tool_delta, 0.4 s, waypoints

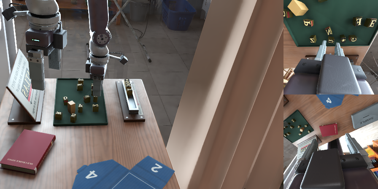R -185 398 669, 0 100 0, -13 0 -99, 94. L -92 651 1013, 0 100 0, 3 0 100, 31. Base. Camera 1485, 6 54 84, 99 -12 0

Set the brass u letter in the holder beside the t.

R500500500500500500500 L501499525500500499500
